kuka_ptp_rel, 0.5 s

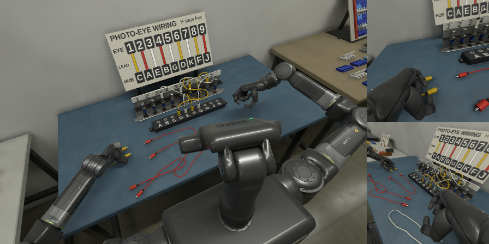R joints 92 83 -77 98 123 -69 -6, 432 -349 162, -22 42 -88, 89 46 0, 9, tips 17 30 107, 18 64 107, 7 44 74, -10 40 66, -21 39 60. L joints 60 63 -63 113 54 -50 71, 519 217 20, 7 -47 -88, -99 -15 0, 12, tips 18 -28 106, 18 -66 108, 7 -43 74, -10 -40 66, -21 -39 60. Torso joints 243. Base. Camera -62 128 785, 63 -24 -74, -41 -91 -6

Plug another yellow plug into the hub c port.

R: GRIP(9.2)
L: PTP_REL {A1 -2.01, A2 -2.11, A3 -0.74, A4 -2.04, A5 -2.83, A6 1.81, A7 0.40}
L: GRIP(12.0)
